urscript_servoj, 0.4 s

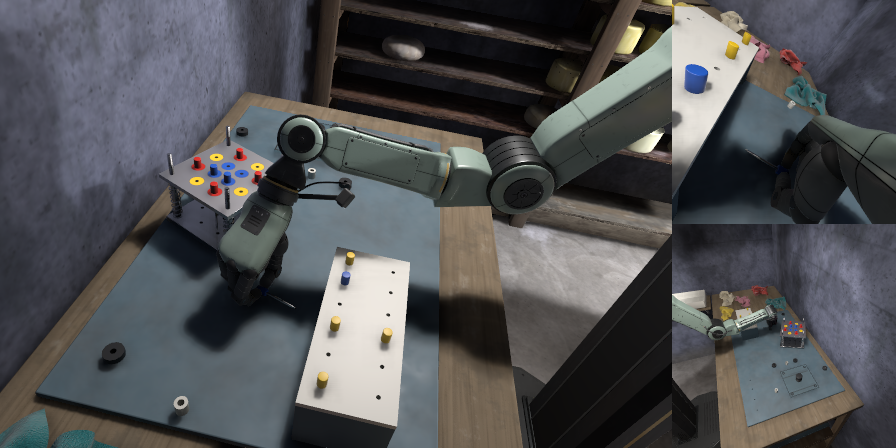R joints -8 31 68 32 -80 -60, 689 199 907, 0 0 -100, 38 93 0, 0, tips 22 41 128, 25 67 131, 8 53 83, -13 49 74. Torso joints 732. Base. Camera 547 664 1493, 5 -75 -66, -98 -17 12
servoj([-0.1348, 0.5458, 1.1854, 0.5550, -1.4031, -1.0502])
rq_move(255)
set_thumb([0.022, 0.041, 0.128])
set_index([0.025, 0.067, 0.131])
set_middle([0.008, 0.053, 0.083])
set_ring([-0.013, 0.049, 0.074])
set_torso([0.732])
set_base([0.000, 0.000, 0.0000])

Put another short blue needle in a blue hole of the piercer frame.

servoj([-0.1320, 0.5742, 1.2043, 0.5726, -1.4797, -1.0782])
set_thumb([0.023, 0.044, 0.127])
set_index([0.025, 0.063, 0.129])
set_middle([0.008, 0.053, 0.079])
set_ring([-0.013, 0.049, 0.071])
set_base([0.000, 0.000, 0.0001])
